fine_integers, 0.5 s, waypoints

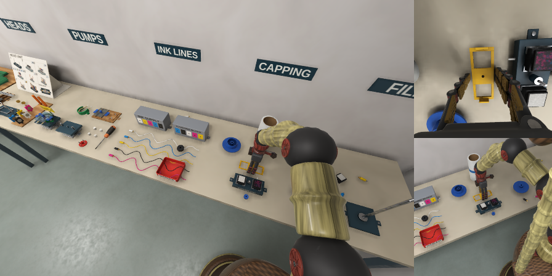R 617 259 20, 0 0 -100, -98 -21 0, 67. Base. Camera 44 235 934, 53 32 -78, 52 -86 0
61728,25943,2043,24388,-19720,8,6650,0,0,0

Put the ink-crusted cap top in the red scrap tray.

61096,25488,6211,24385,-19717,-13,6623,4,0,0
